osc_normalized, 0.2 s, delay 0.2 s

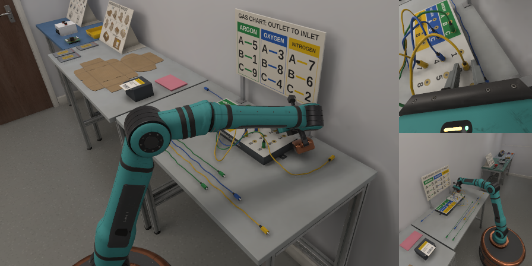R 833 -33 945, 11 78 -62, 99 -14 0, 26. Base. Camera 20 -823 1717, 41 71 -57, 83 -55 -8

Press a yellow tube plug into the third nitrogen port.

[-0.032, -0.042, 0.207, -0.123, -0.009, 0.208, 0.52, 0.000, 0.000, 0.000]
